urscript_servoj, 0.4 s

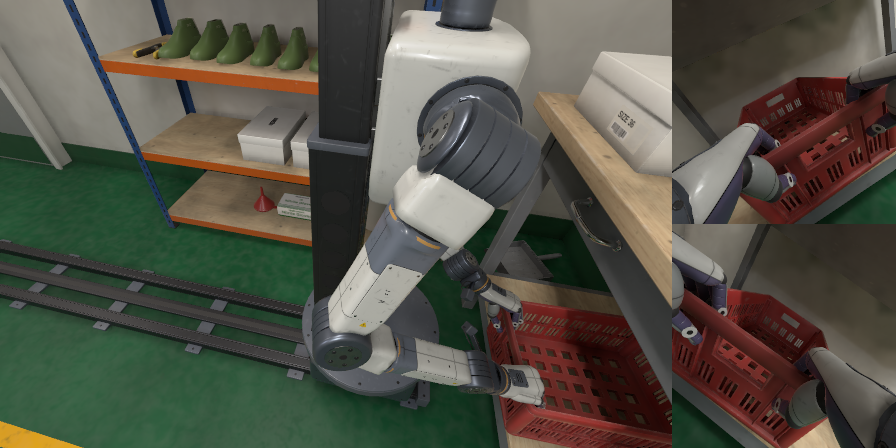R joints -25 14 -12 91 17 -5 -4, 376 -178 393, 34 16 -93, 92 15 36, 5, tips 15 31 124, 21 52 125, 5 51 125, -13 48 121, -28 62 109. L joints -12 9 -45 83 113 25 -87, 372 -28 399, 32 -30 -90, -93 9 -36, 5, tips 15 -32 125, 21 -53 126, 5 -52 125, -12 -48 122, -28 -56 109. Torso joints 503. Base. Camera -17 -556 1174, -15 72 -67, 97 22 3
servoj([-0.4420, 0.2391, -0.2138, 1.5909, 0.2984, -0.0879, -0.0667]) # right
rq_move(241) # right
set_thumb([0.015, 0.031, 0.124]) # right
set_index([0.021, 0.052, 0.125]) # right
set_middle([0.005, 0.051, 0.125]) # right
set_ring([-0.013, 0.048, 0.121]) # right
set_little([-0.028, 0.062, 0.109]) # right
servoj([-0.2071, 0.1601, -0.7784, 1.4528, 1.9751, 0.4304, -1.5137]) # left
rq_move(242) # left
set_thumb([0.015, -0.032, 0.125]) # left
set_index([0.021, -0.053, 0.126]) # left
set_middle([0.005, -0.052, 0.125]) # left
set_ring([-0.012, -0.048, 0.122]) # left
set_little([-0.028, -0.056, 0.109]) # left
set_torso([0.503])
set_base([0.000, 0.000, 0.0000])

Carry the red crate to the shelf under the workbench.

servoj([-0.2157, 0.2808, -0.2622, 1.3943, 1.1106, -0.0683, -0.8004]) # right
rq_move(255) # right
set_thumb([0.015, 0.071, 0.104]) # right
set_index([0.019, 0.032, 0.116]) # right
set_middle([0.005, 0.050, 0.124]) # right
set_ring([-0.011, 0.041, 0.117]) # right
set_little([-0.028, 0.059, 0.109]) # right
servoj([-0.0645, 0.0764, -0.7453, 1.2958, 1.9838, 0.4024, -1.4856]) # left
rq_move(255) # left
set_thumb([0.018, -0.072, 0.105]) # left
set_index([0.019, -0.030, 0.114]) # left
set_middle([0.005, -0.051, 0.125]) # left
set_ring([-0.012, -0.044, 0.119]) # left
set_little([-0.029, -0.053, 0.108]) # left
set_torso([0.504])
set_base([0.000, 0.000, 0.0001])
